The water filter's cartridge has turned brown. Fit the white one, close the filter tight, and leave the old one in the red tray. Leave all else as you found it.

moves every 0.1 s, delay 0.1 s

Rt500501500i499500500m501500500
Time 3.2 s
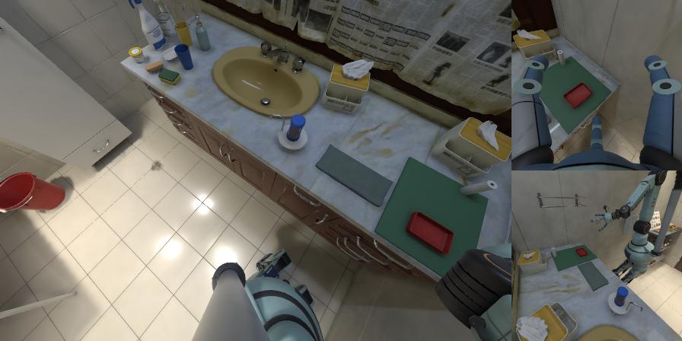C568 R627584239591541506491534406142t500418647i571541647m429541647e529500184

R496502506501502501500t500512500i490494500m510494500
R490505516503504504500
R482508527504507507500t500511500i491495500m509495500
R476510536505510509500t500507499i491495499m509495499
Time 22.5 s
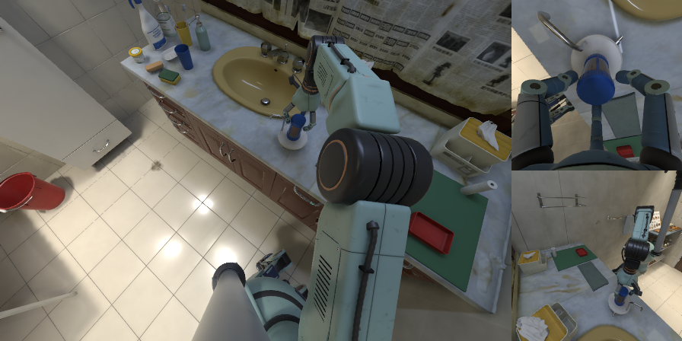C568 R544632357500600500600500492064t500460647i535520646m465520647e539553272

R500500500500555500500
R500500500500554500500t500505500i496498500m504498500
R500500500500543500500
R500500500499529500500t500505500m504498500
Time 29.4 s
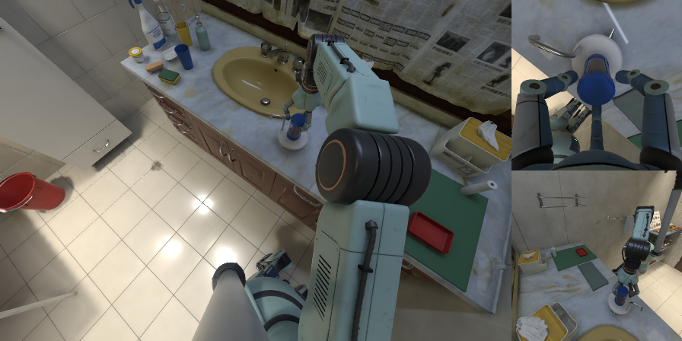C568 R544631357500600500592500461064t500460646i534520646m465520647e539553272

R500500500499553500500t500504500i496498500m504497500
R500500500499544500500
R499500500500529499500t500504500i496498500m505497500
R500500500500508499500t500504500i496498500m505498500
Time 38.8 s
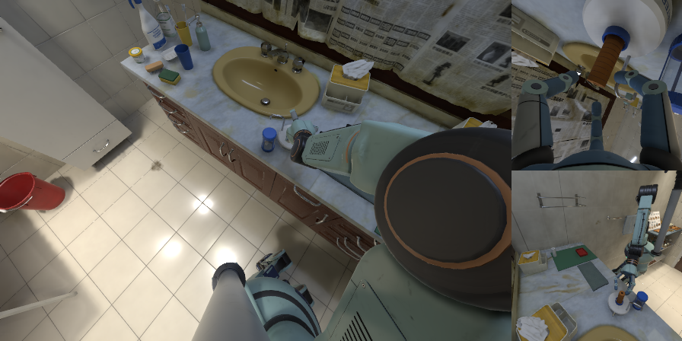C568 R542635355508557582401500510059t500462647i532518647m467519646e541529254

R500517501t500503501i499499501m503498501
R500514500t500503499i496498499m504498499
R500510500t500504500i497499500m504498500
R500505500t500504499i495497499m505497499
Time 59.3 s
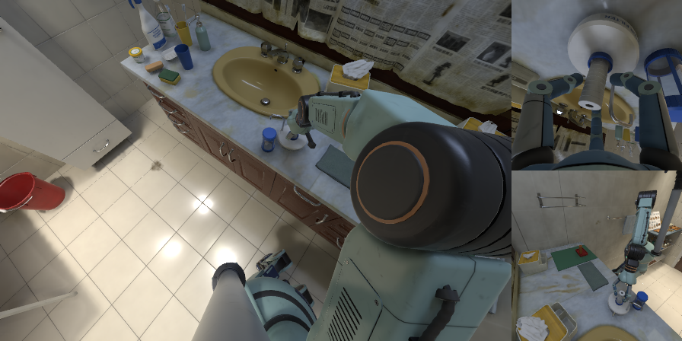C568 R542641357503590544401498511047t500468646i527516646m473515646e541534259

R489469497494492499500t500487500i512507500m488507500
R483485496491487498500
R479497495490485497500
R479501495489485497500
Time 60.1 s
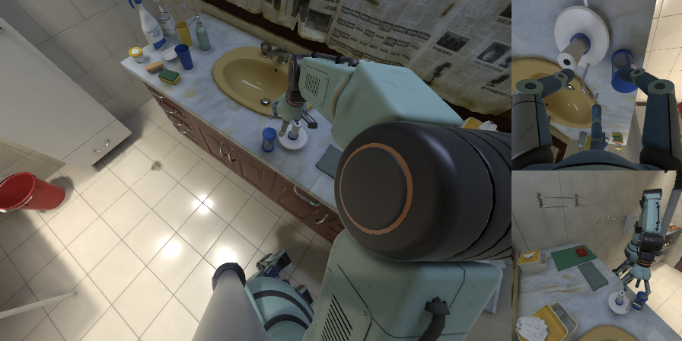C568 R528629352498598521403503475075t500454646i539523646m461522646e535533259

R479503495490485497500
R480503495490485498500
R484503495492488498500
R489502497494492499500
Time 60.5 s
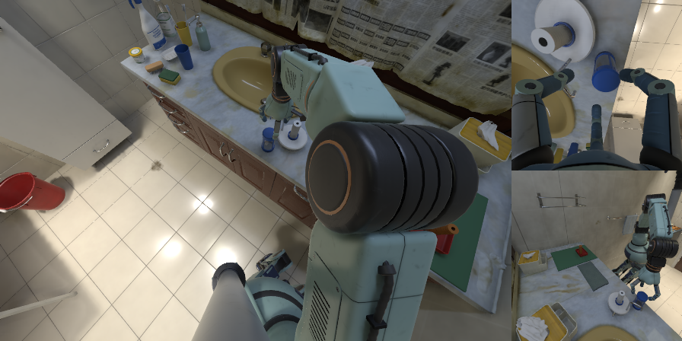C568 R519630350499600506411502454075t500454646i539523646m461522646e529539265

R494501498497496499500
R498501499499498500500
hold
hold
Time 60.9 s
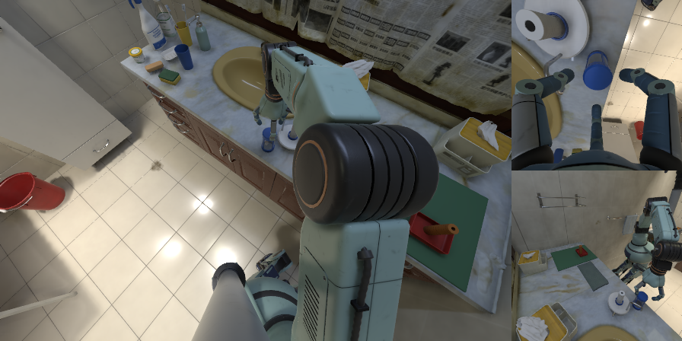C568 R516630348500600500416500446075t500454646i539523646m460523646e527542266

hold
R500508500
R499516500
R499519500
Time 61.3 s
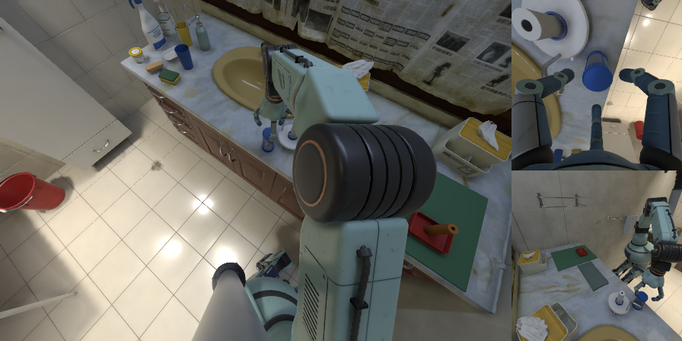C568 R516633349500600500416500446075t500454646i539523646m460522646e527542267

R500518500t500505500i496498500m504498500
R500516499
R500512499i496497500
R500506500t500503500i496498500m504498500
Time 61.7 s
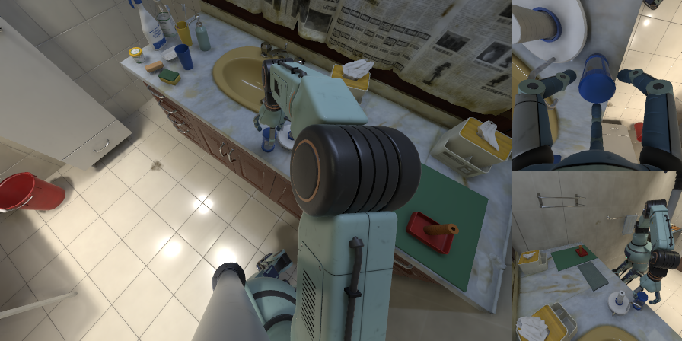C568 R516640348500600500416500446068t500458646i537521646m463521646e527545268

Rt500510498i487492497m513493497
Rt500505499i494497499m506497499
Rt500511498i488493497m512493497
Rt500499501i499500501m500500501
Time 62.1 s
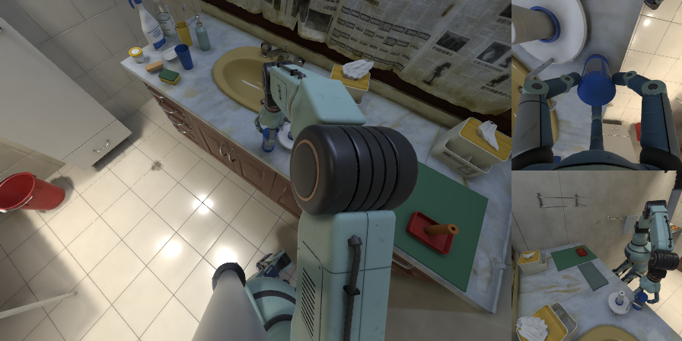C568 R516641348500600500416500446053t500465645i530517645m470517645e527546269

Rt500508498i489494497m511494497
Rt500515495i479488492m521488492
Rt500520493i474485488m526485488
hold
hold
Ri476487489m524487489
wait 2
R500488500
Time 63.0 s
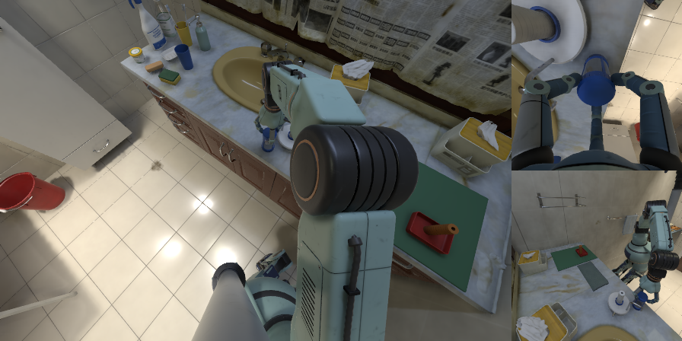C568 R516641348500600500416500446049t500467645i528516645m472516645e527546269

R500474500
R500461500
R500453500
R504450501500498500500
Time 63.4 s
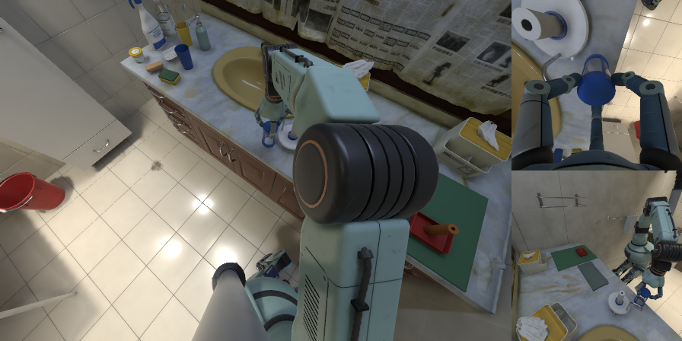C568 R516629348500600500416500447049t500467645i528516645m472516645e527542266

R509453502500495499500
R519462505501490499500
R528472507503485499500
R533484508503483499500
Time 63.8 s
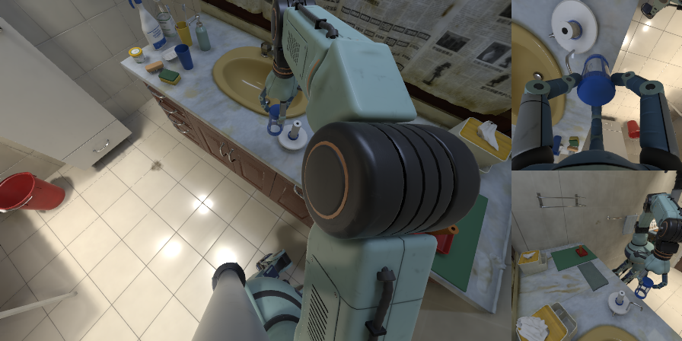C568 R522610350501600502422502438049t500467645i528516645m472516645e529537263

R533493508503482499500
R533500508503482499500
R532502507503483499500
R527502506503486499500
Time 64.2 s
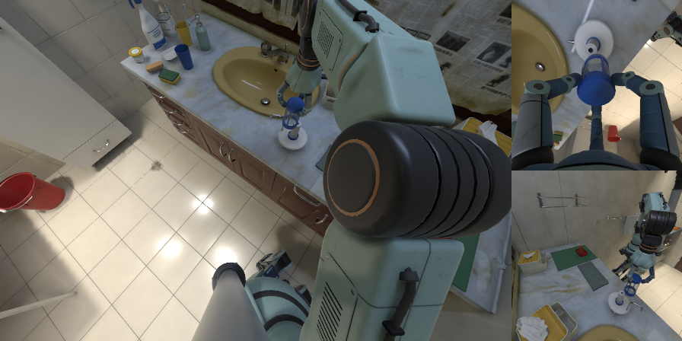C568 R536608353501600506441506419049t500467645i528516645m472516645e535537263

R520502504502489499500
R510501502501494499500
hold
R500500500
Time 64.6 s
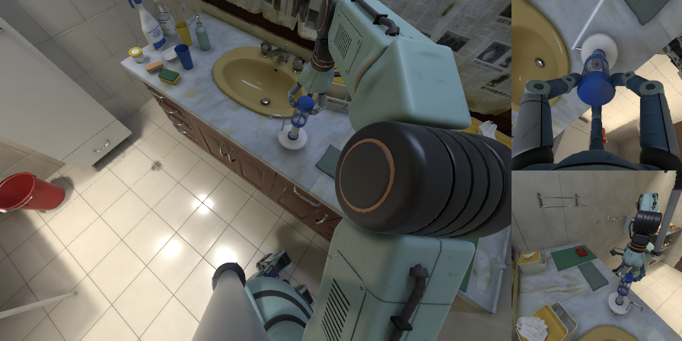C568 R544608355501600509453508412049t500467645i528516645m472516645e538538263

hold
R500501500
R500505501
R500512501498500500500
R500521502497500501500
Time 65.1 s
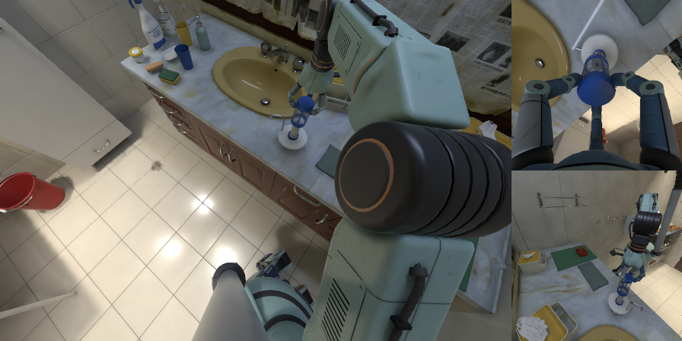C568 R544609355501600509453508412049t500467645i528516645m472516645e538539263

R501527503496500501500
R501530504496500500500
R500531504496500500500
R500527503
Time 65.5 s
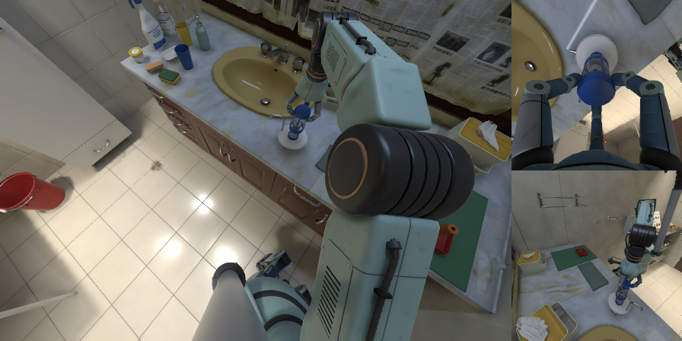C568 R544620356501600503453503412049t500467645i528516645m472516645e539546268

R500520502499500500500
R500511500
R500507500500501500500
R501503500500507500500
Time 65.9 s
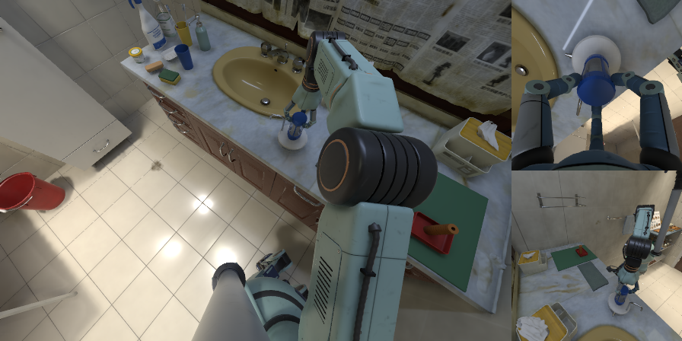C568 R544630357500600500453501412049t500467645i528516645m472516645e539552271

R501501500500514500500
R500501500500523500500
R500501501500531500500
R500501501499540500500
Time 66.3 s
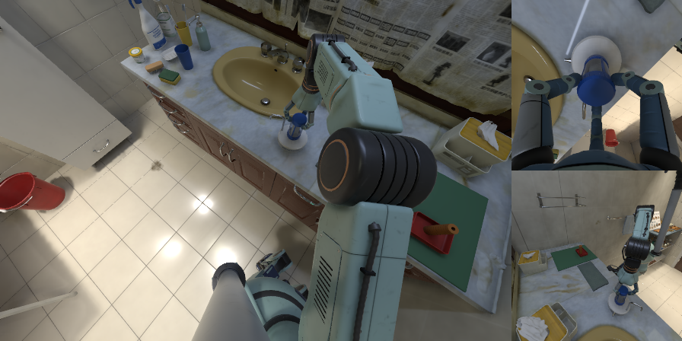C568 R544631357500600500435500424049t500467645i528516645m472516645e539552271

R501500500499549500500i475487489m525485489
R501501500499554500500
R501501500500554500500
R501501500500553499500
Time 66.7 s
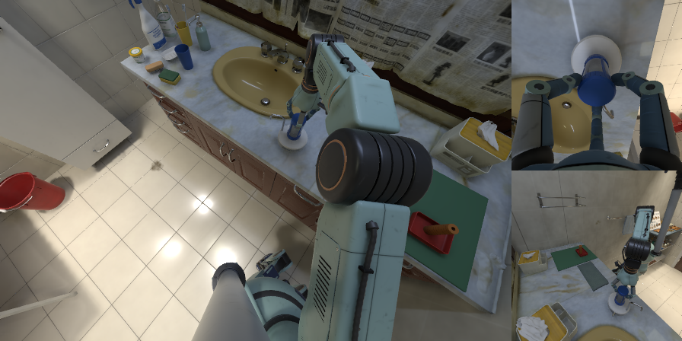C568 R544631357500600500402500483049t500467645i528516646m472517645e539553272

R501501500499554500500
R501501500499554500500
R502501500499553500500
R501501500499554500500
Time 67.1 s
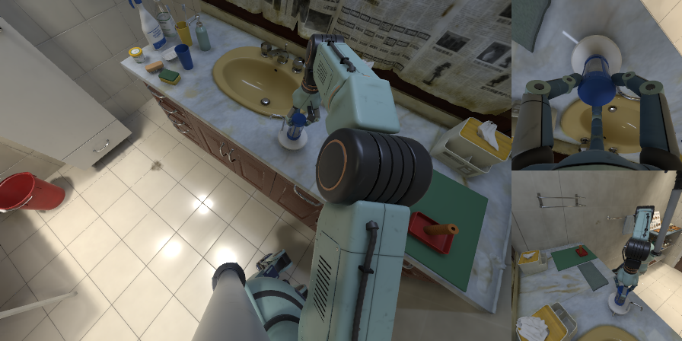C568 R544631357500600500419500559049t500468645i528516646m472517645e539553272

R501501500499554500500
R501501500500554500500
R501501499500554500500
R501501499499554500500
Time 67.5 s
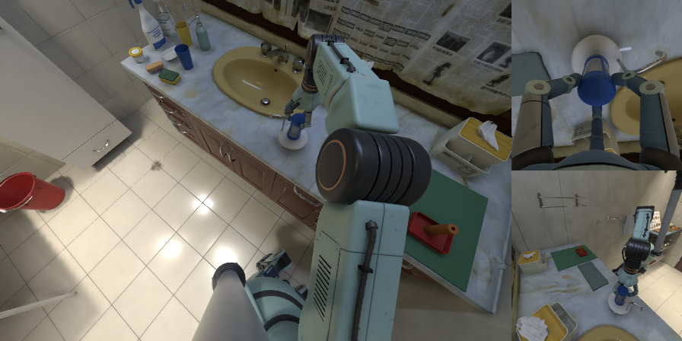C568 R544631357500600500486500599049t500467645i528516646m472517645e539553272

R501501500499554500500
R501501500499554500500
R501501499499553500500
R501501499499553500500
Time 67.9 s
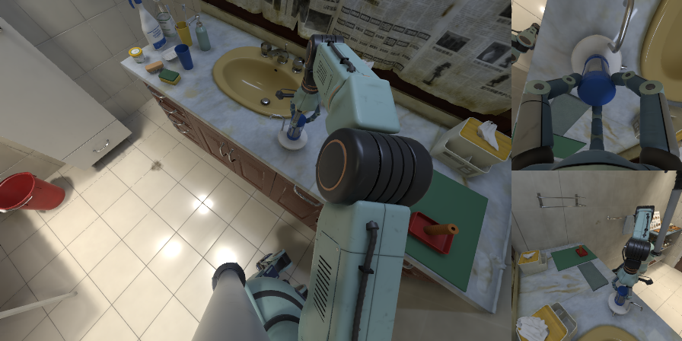C568 R544631357500600500563500578049t500467645i528516646m472517645e539553272

R501501500500553500500
R501501500500554500500
R501501500499554500500
R501501500499554500500
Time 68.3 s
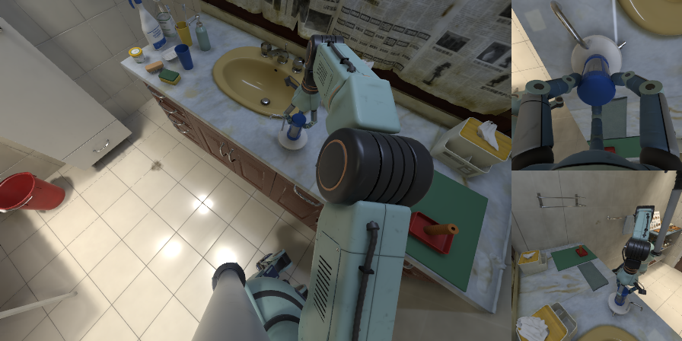C568 R544631357500600501600500509049t500467646i528516646m472516645e539553272

R501501500500554500500
R501501500500553500500
R501501500500552500500
R501501500500545500500
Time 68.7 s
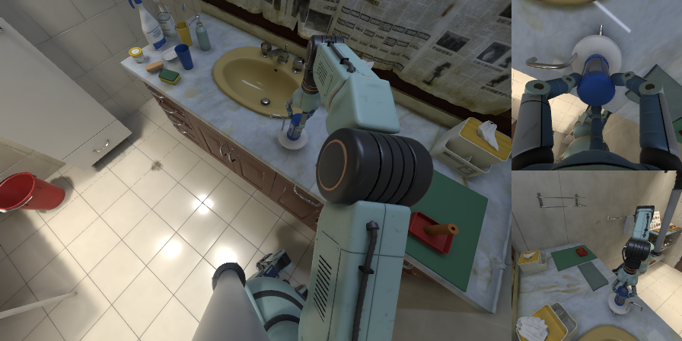C568 R544632357500600500575500434049t500467646i527516646m472516645e539553272

R501501500500535500500
R501501500500520500500
R501500500500507500500
hold
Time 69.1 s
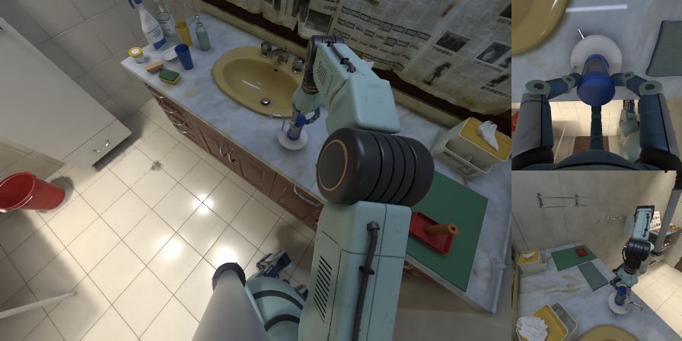C568 R544632357500600500533500406049t500467646i527516646m471516646e539553272

hold
R501501500t500510497i487493495m513493495
Rt500500501i499500500m501500500
Rt500498500i502501500m498501500
Rt500496500i504502500m497502500
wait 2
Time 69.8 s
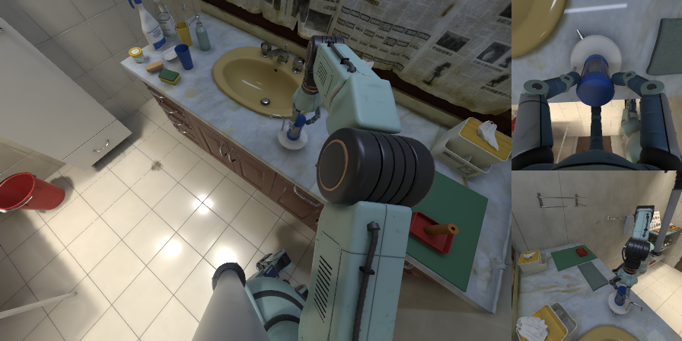C568 R544632357500600500532500405056t500463646i530517646m468517646e539553272

Ri503502500m498501500
Rt500499500m498502500
R499500500500491500500i503502501m498502501
R499500500500475500500
R500500500500461500500t500499501
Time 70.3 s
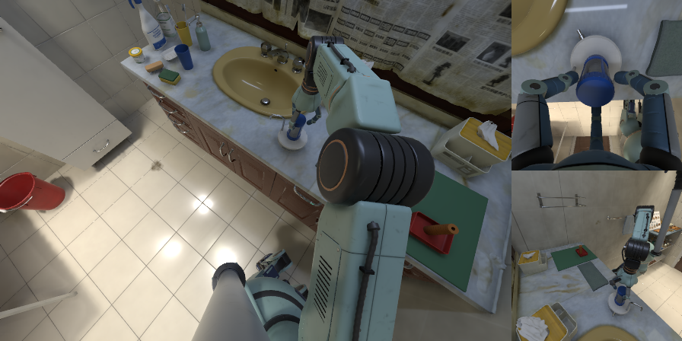C568 R544632357500600500537500407061t500461646i533519646m466519646e539553272

R500499501500451500500
R500499501500446501500
R500500500500445501500
R500501499501445500500
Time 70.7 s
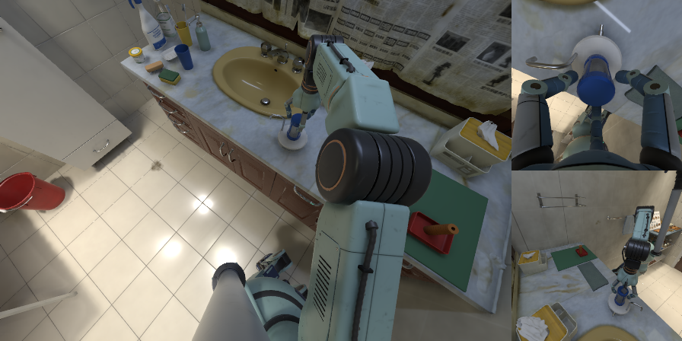C568 R544631357500600500588500452064t500460647i534520647m465520647e539553272

R500500499501444500500
R500500500500445500500
R500500501500446500500
R500500500500444500500
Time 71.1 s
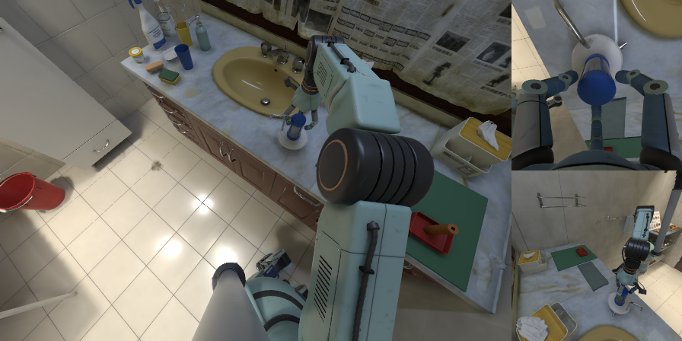C568 R544632357500600500595500532064t500460647i534520647m465520647e539553272

R500500500500444500500
R500500500500445501500
R500500500500445501500
R500500500501445500500
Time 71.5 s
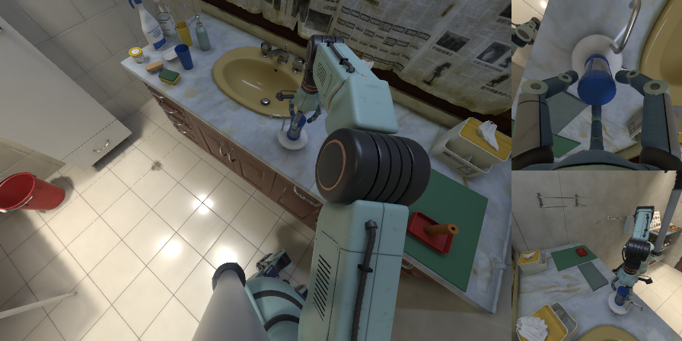C568 R544632357500600500539500592064t500460647i534520647m465520647e539554272

R500500500501444500500
R499500499500445500500
R500500500500445500500
R500500500500445500500
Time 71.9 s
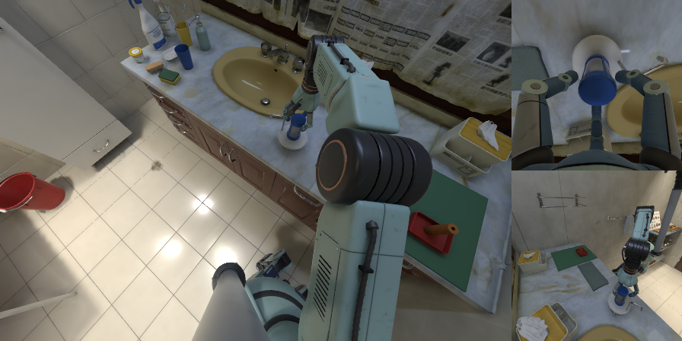C568 R544632357500600500459500591064t500460647i534520647m465520647e539553272

R500500500500445500500
R500500500501444500500
R500500500501445500500
R500499500500446500500
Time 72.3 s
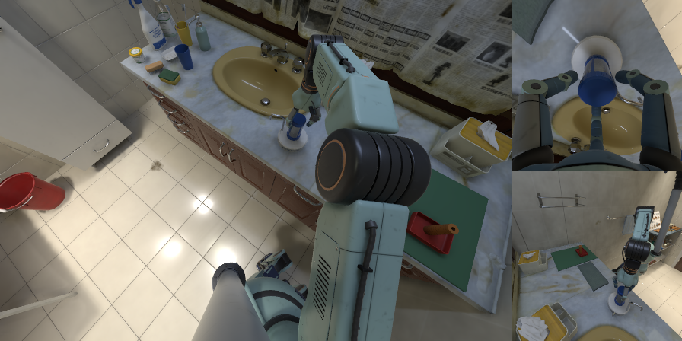C568 R544632357500600500405500530064t500460647i534520647m465520647e539553272

R500499500500445500500
R500500500500444500500
R500500500501445500500
R500500500501451500500t500506500i495497500m505498500
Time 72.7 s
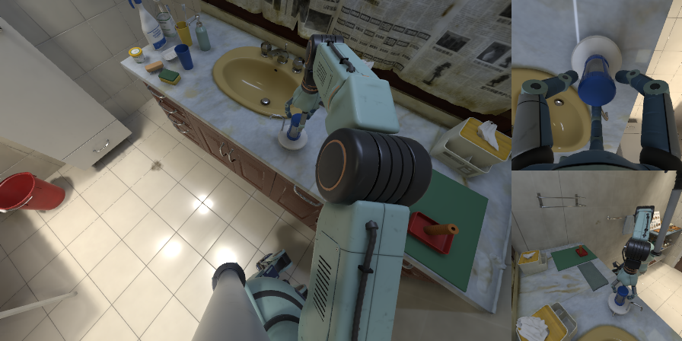C568 R544631357500600500413500451064t500460647i534520647m465520647e539553272

R500500500500463500500
R500500500500481500500t500506500m505498500
R500500500500502500500t500506500i495497500m504497500
R500500500500523500500t500501500i495497500m500499500
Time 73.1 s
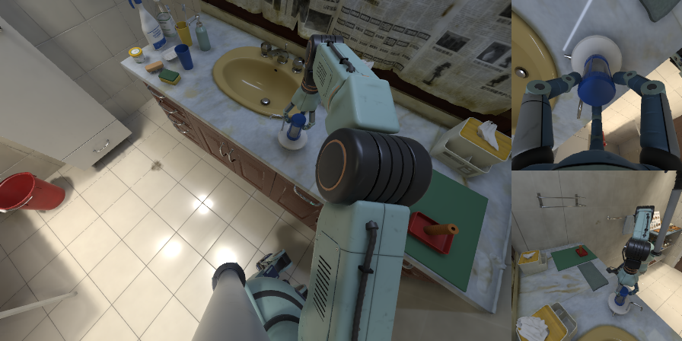C568 R544631357500600500452500412054t500466647i530517647m469518647e539553272

R500500500500540500500t500502500i499500500m501499500
R500500500499549500500t500506498i493496498m508495498
R500500500499551500500t500512496i487493495m514491495
R500501500500552500500t500515495i482490493m518489493
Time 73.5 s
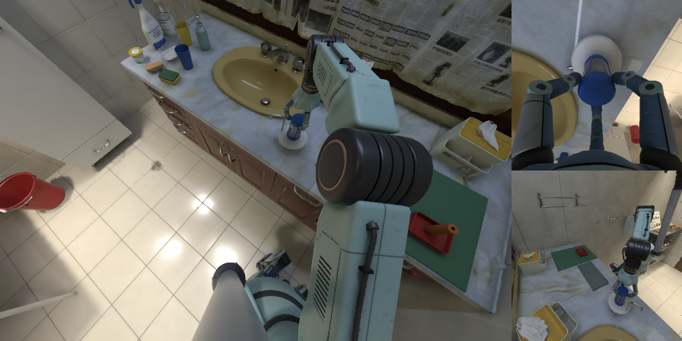C568 R544631357500600500415500448052t500466647i529517647m469518647e539553272

R500500500500552500500i482490493
R500500500499553500500
R500500500499553500500i482491493
R500500500500552500500
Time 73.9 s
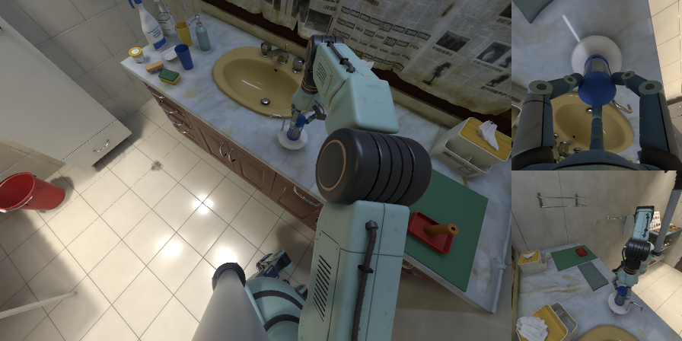C568 R544632357500600500403500523050t500468647i529516647m471517646e539553272

R500500500500552500500
R500500500499553500500
R500500500499553500500
R500500500500552500500
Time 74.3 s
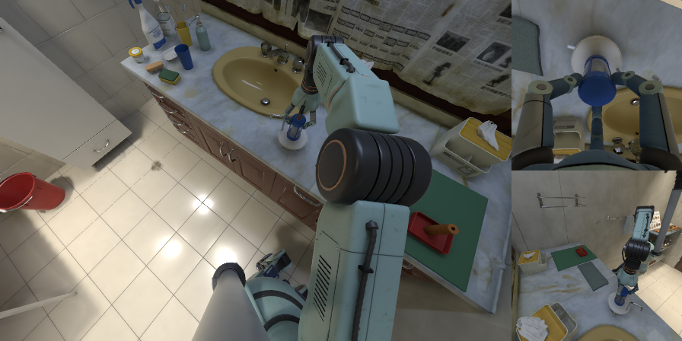C568 R544632357500600500448500585050t500468647i529516647m471517646e539553272

R500500500500552500500
R501500500499551500500
R501500500499553500500
R501500500500552500500
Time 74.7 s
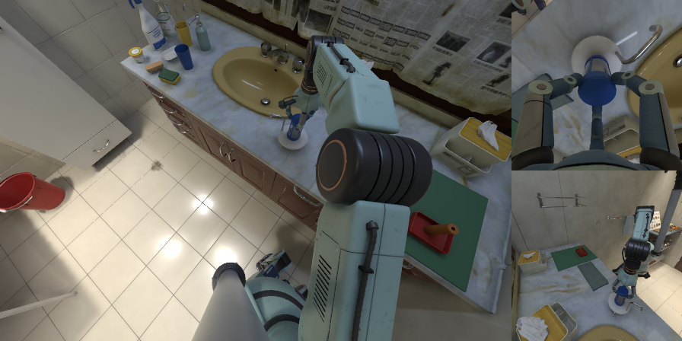C568 R543632357500600500523500597050t500468647i529516647m471517646e539553272

R501500500500552500500
R501500500499552500500
R501500500499552500500
R501500500499552500500
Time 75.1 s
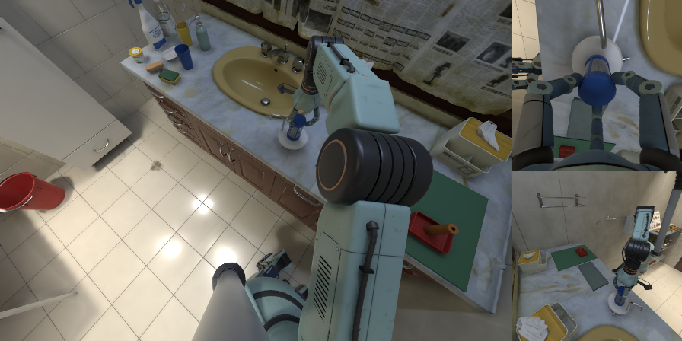C568 R544632357500600500585500552050t500468647i529516647m471517646e539553272

R501500500499552500500i481493493m516490494
R501500499500551499500
R501500499500553499500
R500500499499553500500
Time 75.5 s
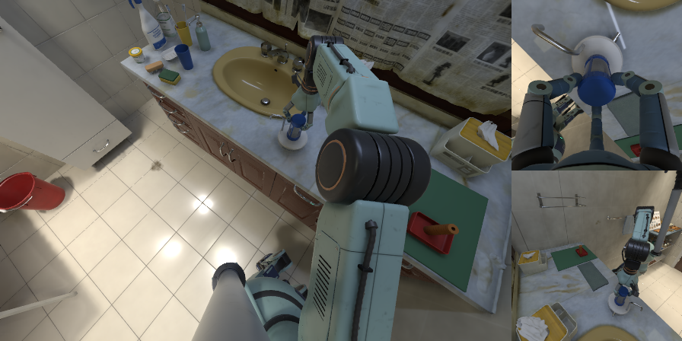C568 R544632357500600500597500477050t500468647i528516646m471517646e539553272

R501500499499552500500
R501500499500547500500
R500500499500540500500
R500500499500528500500
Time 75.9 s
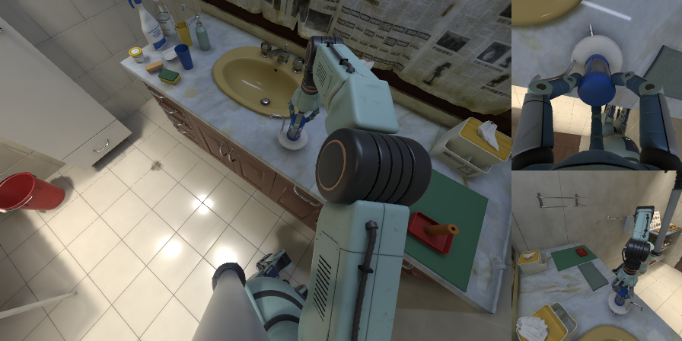C568 R544632357500600500555500416050t500468647i528516646m471517646e539553272

R500499499499512500500
hold
R500500500500500500500
hold
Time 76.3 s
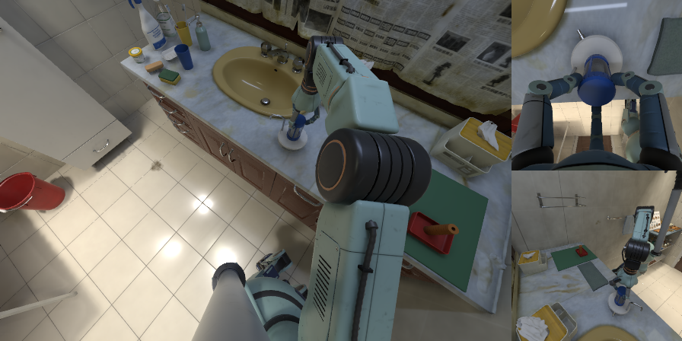C568 R544632357500600500532500405050t500468647i528516646m470517646e539553272

hold
Rt500507498i491496498m509495498
Rt500501500i499500500m501500500
Rt500498500i502501500m498501500
R500500499t500496500i503502500m497502500
Rt500493500i505503500m495503500
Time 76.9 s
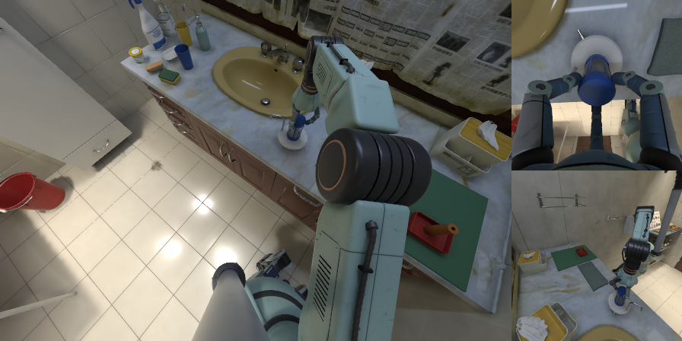C568 R544632357500600500532500405054t500466647i530517647m469518647e539553272

Rt500493500i505503500
Rt500496500m498501500
Rt500499500i502501500
R500500500500491500500
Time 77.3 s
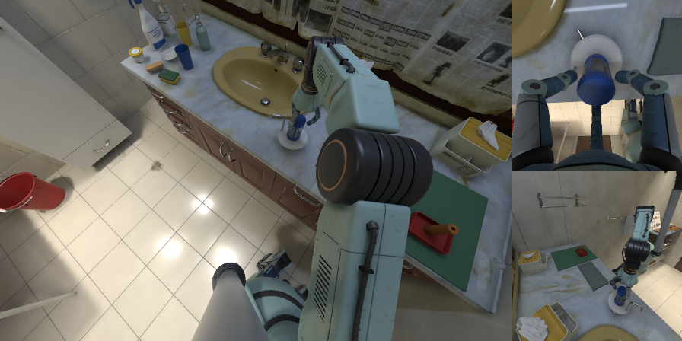C568 R544632357500600500532500405065t500459647i534520647m465520647e539553272

R500500500500475500500t500501500
R500500500500461500500
R500500500500451500500
R500500500501446500500
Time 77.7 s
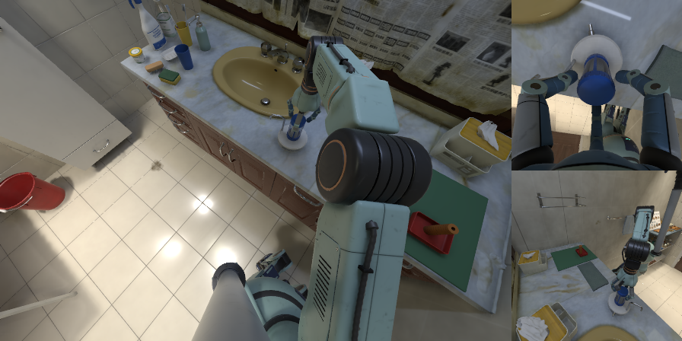C568 R544632357500600500569500427064t500460647i535520647m465520647e539553272

R500500500501445501500
R500500500500445501500
R500500501500445500500
R500500500501445500500
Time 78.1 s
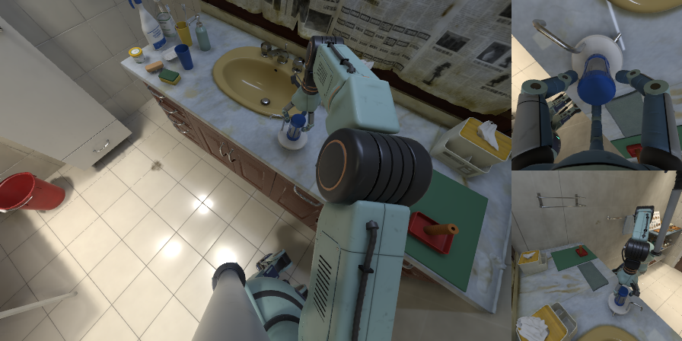C568 R544632357500600500600500501064t500460647i535520647m465520647e539553272

R500500499501444500500
R500500500500444500500
R500500501500446500500
R500500500500445500500
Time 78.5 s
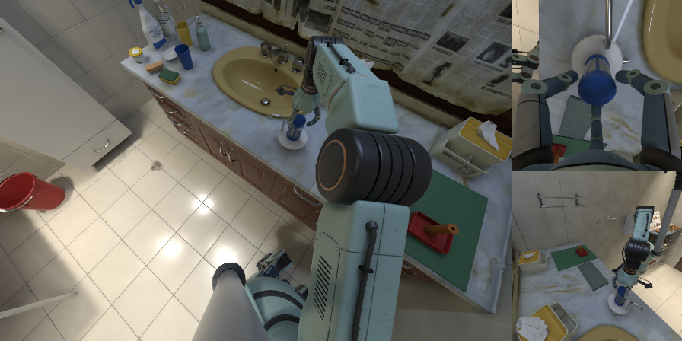C568 R544632357500600500566500575064t500460647i535520647m465520647e539553272

R500500499500445500500
R500500500500444500500
R500500500500444500500
R500500500500445501500
